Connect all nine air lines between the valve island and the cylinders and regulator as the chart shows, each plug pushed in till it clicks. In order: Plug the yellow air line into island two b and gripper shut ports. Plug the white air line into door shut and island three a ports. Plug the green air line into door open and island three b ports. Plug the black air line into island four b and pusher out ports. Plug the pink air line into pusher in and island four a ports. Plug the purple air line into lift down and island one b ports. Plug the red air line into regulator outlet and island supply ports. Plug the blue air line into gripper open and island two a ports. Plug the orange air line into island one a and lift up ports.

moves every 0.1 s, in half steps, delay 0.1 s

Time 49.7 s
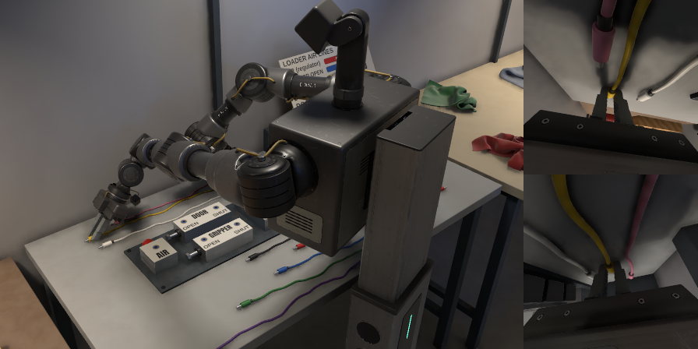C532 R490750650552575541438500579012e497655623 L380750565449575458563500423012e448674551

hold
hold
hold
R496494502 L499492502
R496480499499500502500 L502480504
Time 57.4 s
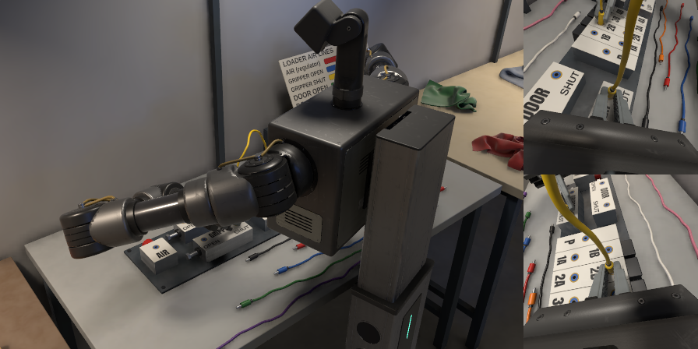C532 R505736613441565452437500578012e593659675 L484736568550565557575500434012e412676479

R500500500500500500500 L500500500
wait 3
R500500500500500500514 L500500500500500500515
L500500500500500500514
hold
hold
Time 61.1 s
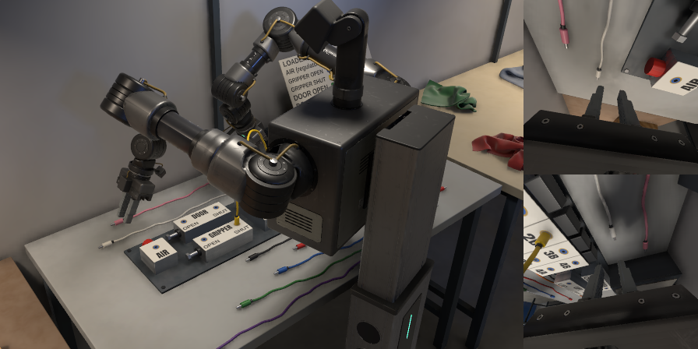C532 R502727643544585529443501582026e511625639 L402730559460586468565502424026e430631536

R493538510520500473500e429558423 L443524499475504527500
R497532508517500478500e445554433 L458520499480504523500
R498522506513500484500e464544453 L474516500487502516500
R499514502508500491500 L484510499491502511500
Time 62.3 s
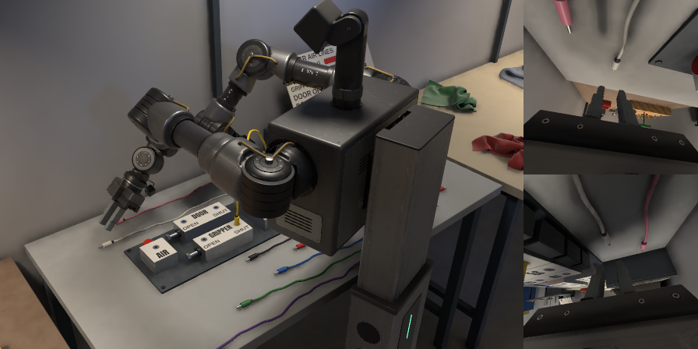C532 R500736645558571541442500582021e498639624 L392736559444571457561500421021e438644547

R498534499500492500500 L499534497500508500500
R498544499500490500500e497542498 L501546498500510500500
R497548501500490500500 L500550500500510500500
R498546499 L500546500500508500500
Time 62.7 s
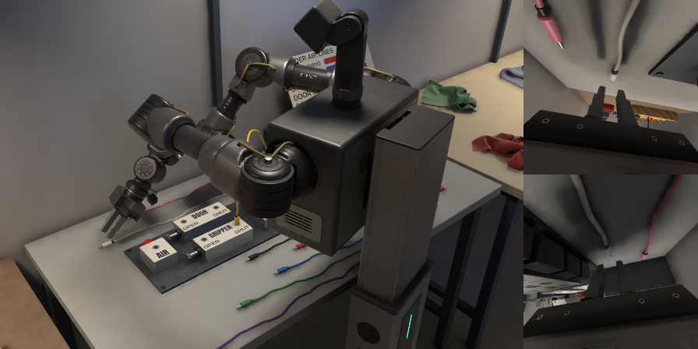C532 R500744645555571544438500578021e497646623 L392744558442571460557500418021e438650547

R498538499500496500500e498542499 L500538500
R500526500 L501526498
R500518500 L500518500
R502510501 L502508501
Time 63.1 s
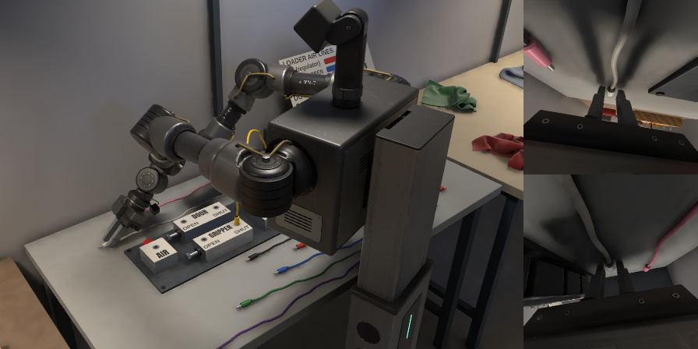C532 R500750645555571545436501577021e497652623 L392750558441571461555500417021e439655547

R500504500
hold
R500504500500500500479 L500502500500500500479
hold
hold
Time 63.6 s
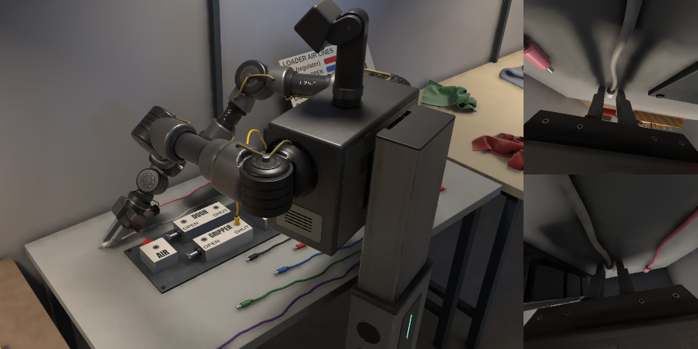C532 R500750644555570545436500577013e497653623 L392750558441571461555500417013e439655547

hold
hold
hold
R499502502
R497492501 L501492503
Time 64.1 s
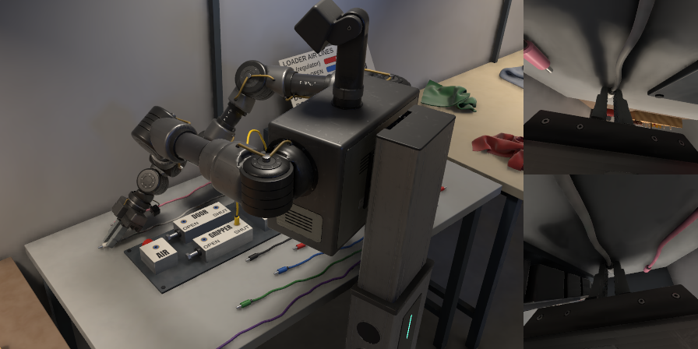C532 R500750644555570545436500577012e497653623 L392750558441571461555500417012e439655547

R497478498499500502500 L502478504
R493456496498500503500 L505454503504500498500
R489436491496500507500e506428509 L508436503506498494500
R483418486492502512500e512400510 L507418504511494490500
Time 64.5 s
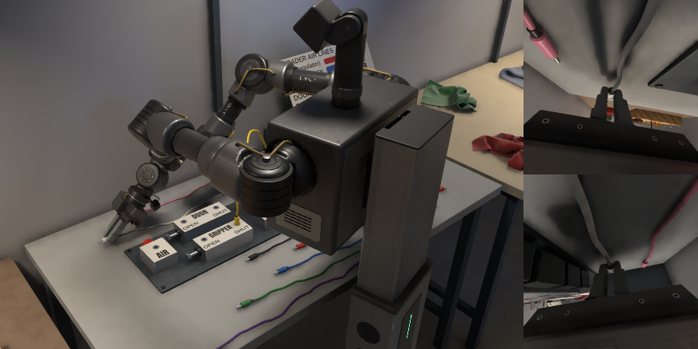C532 R498743644553573544436500577012e498644624 L393742559442572463555501417012e436647545

R479406484487502516500e526388522 L507408504516492487500
R474402485483502522500e544386538 L505400508524490482500
R470404483480504527500e559392545 L505402508528488480500
R470402483479504529500 L505402508529488478500
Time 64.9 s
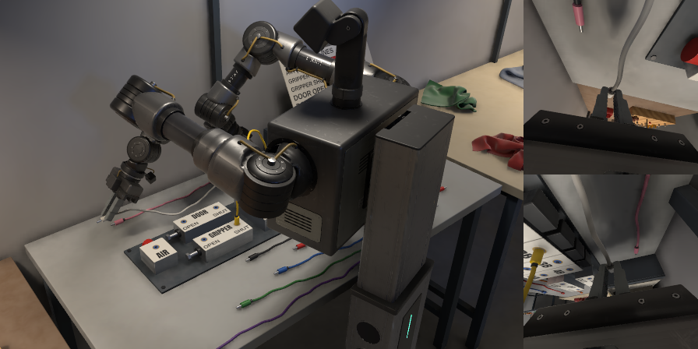C532 R492721640540585534438498578012e505622630 L394721561454584472562508422012e430627535

R467400481479502529500 L505400508530488476500
R468400479479502529500 L503400509530488476500
R467400481479502529500 L503400509530486476500
R467400481479502529500 L502400511528488475500
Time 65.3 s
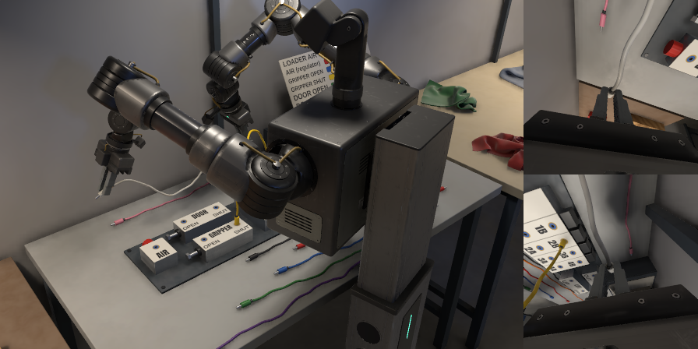C532 R487703637524595522439497579012e520605638 L395703562468594486569512429012e425612518

R467400481477502528500 L502398511530488476500
R467398481477504528500 L504396512529488478500
R469400482479504529500 L503400509529488478500
R470410483483502527500 L502410511525490480500e506460454
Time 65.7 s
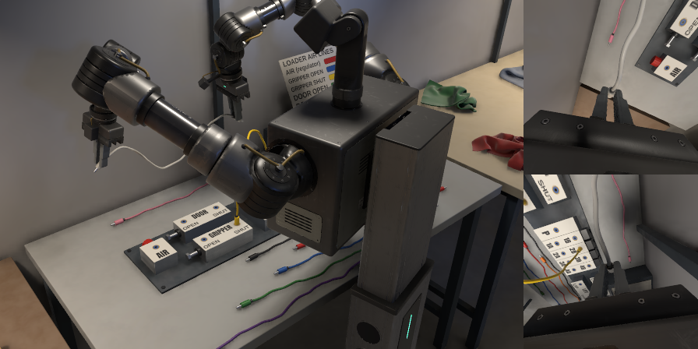C532 R480683633505600506441498581012e535594643 L395683565484599503577515437012e424603504

R475424486484500521500 L502424508521490483500e511462464
R480444490489500514500 L502444508515494488500e508474477
R489466495493500510500 L499466504510496492500
R493484496497500505500 L499484502
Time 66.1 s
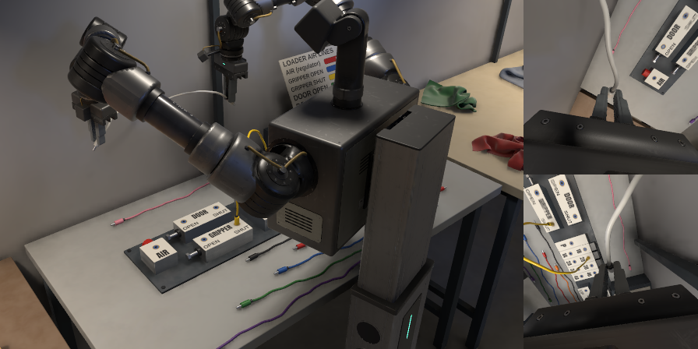C532 R476671630493600498441497581012e542590645 L396670566492599514581514443012e425597499

R498494499
hold
hold
hold
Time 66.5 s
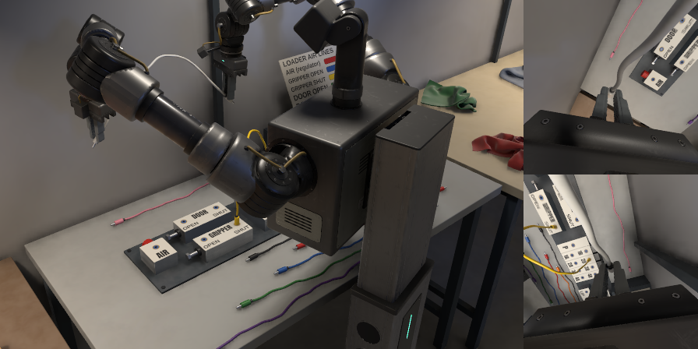C532 R476670630493600497441498581012e542590645 L396670566493599515581514443012e425597498

hold
L500500500 B497500502
B486500508
B472500517
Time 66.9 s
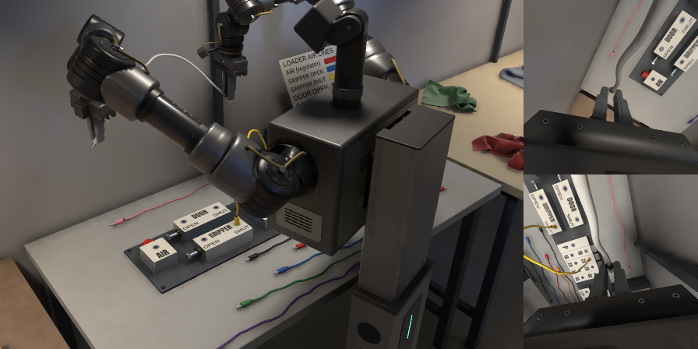C532 R476671629493600497441498581012e543590644 L396670565493599514581514444012e427597497

B458499527
R509492487 L510490488 B448498535
L509492487 B441498538
B439498537
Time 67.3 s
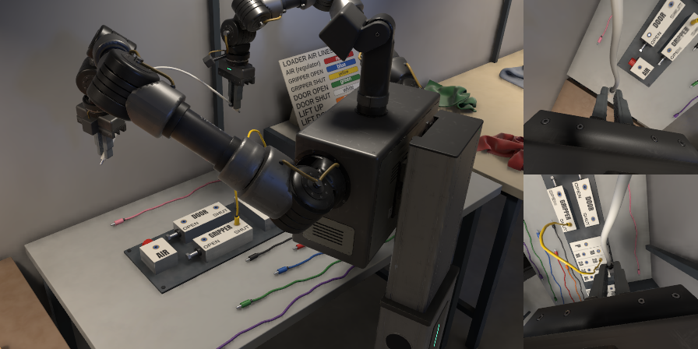C532 R484670608493600497434498575012e548590630 L410670537492599514586514451012e446597473

B440498536
B448498533
B457499526
R495502504 B469499518
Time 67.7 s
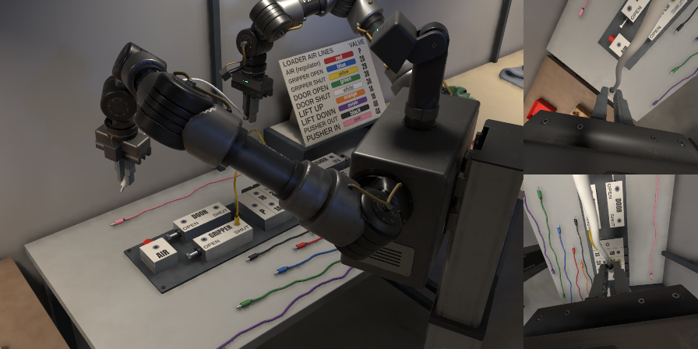C532 R495670587493600496427497568012e556590616 L429669508490599513591515460012e470597450

R497502505 L497502505 B484499509
B494499497
B496500480
B493500464
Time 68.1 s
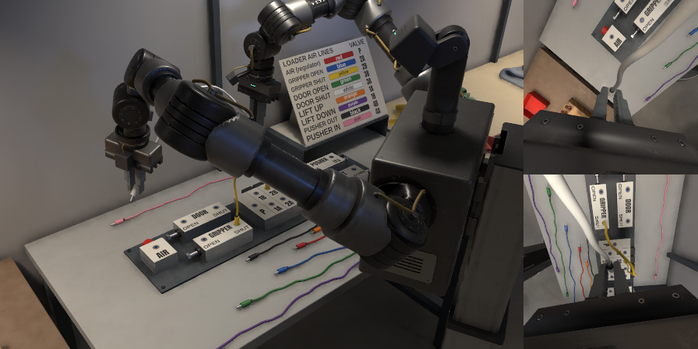C532 R499670588494600496428498569012e561590614 L431670511491599513590514458012e474597448

R508498503499502502500 L507498504 B490500450
L511492502 B487500439
B485501431
R502500501 B484501426
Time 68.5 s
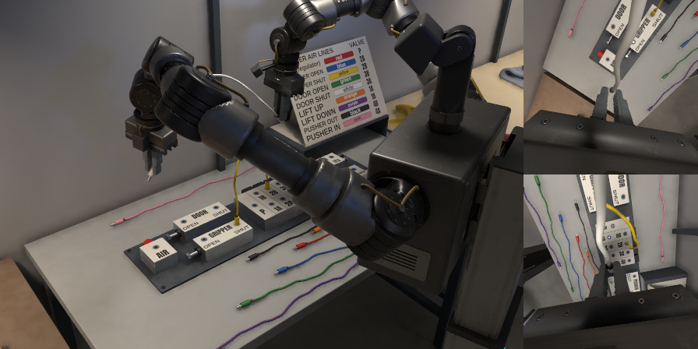C532 R525670602492600498443497582012e587590617 L444669538493599515581514443012e473597468

L499502502 B484501427
B485501432
B486500439
B489500451
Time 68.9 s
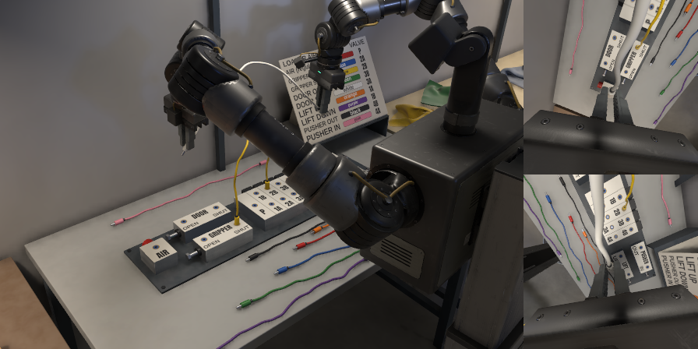C532 R549670610492600499457498590012e617590613 L458670562496599515570514430012e476597490

L498500496 B492500465
R494500498 B496500481
L492504497501500498500
R492500497
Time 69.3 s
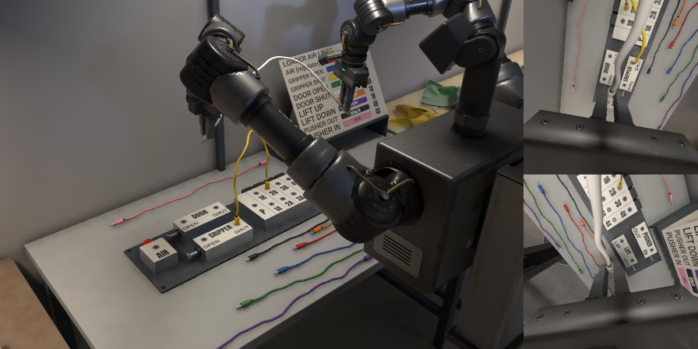C532 R559670612491600499464497593012e627590611 L465670570497599516565514425012e477597497

hold
L501498498
hold
hold
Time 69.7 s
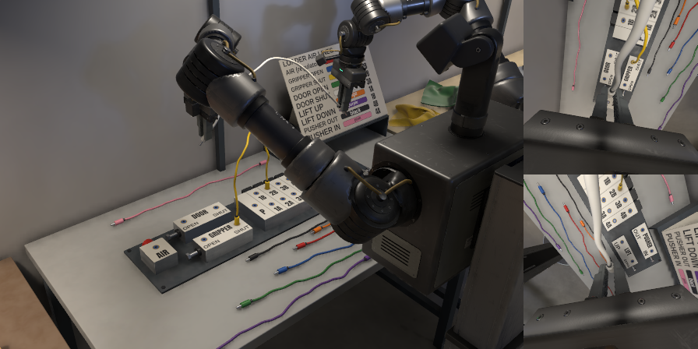C532 R558670612492600499464497593012e626590611 L465670569497599516565514425012e477597496

hold
hold
hold
hold
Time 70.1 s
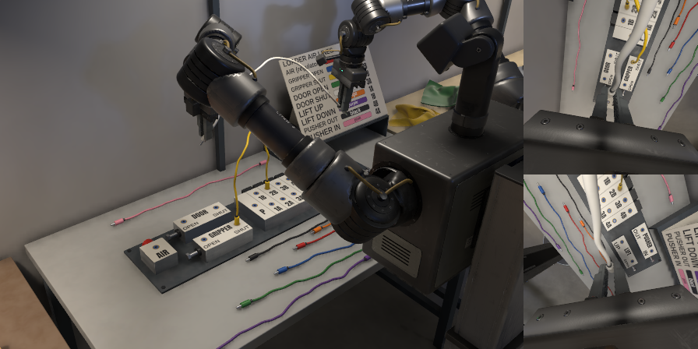C532 R558670612492600499463498593012e626590611 L464670569497599516565514425012e477597496

R498506499498500503500 L502504501502498497500
R492518497497500508500 L499514504504498493500
R482536495496500514500 L498530506509496489500
R473552494492502519500 L498546511513494484500
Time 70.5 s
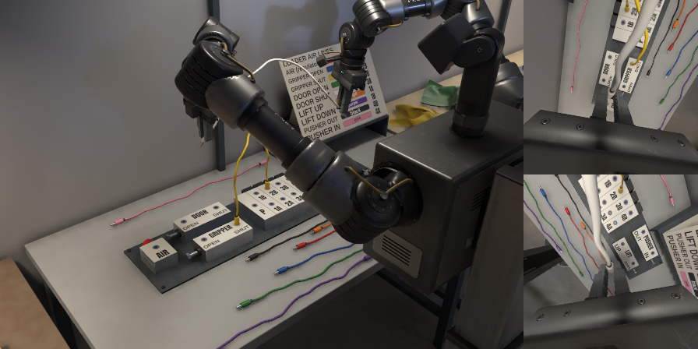C532 R556673611487599498464497593012e628594613 L465673570501598519567514427012e474600495

R467572495489502524500 L497564512518490480500
R464586493489502528500 L498580513521488475500
R462592492488502533500 L498590513522488474500
R462596489487502535500 L498594513523488472500
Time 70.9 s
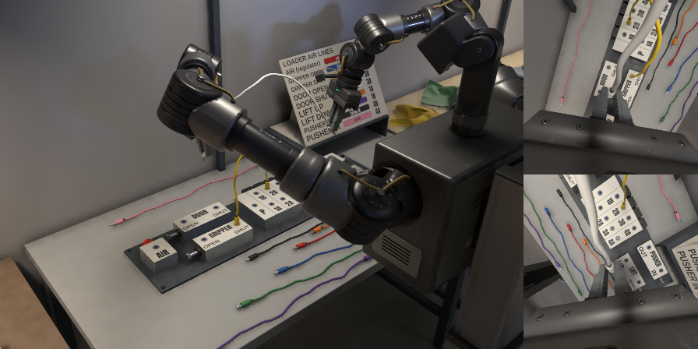C532 R549690610469595490465498594012e631609623 L464688573514594532574512434012e464615488

R462596489487500535500e523600541 L500596512523488472500
R463594490488500533500 L500596512523488472500
R465592492487502535500 L499598509523488472500
R467588493488502533500 L499594509523488472500
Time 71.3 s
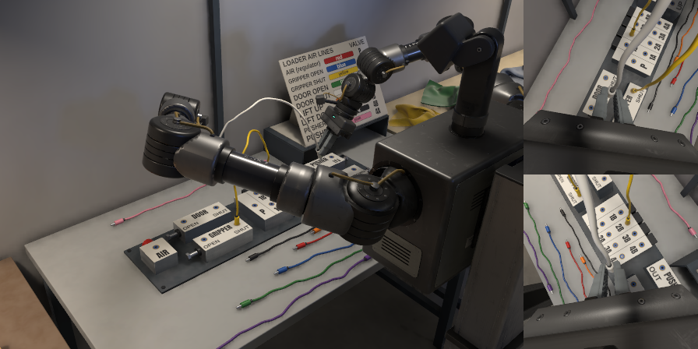C532 R542709608449584482466499594012e635630631 L464707575528584547581506442012e456634481

R473578494488502530500 L498584506521488475500
R477562495491502525500 L498570506518490480500
R485544497494502520500 L501550503513494487500
R491530496497500512500 L500532500508496491500
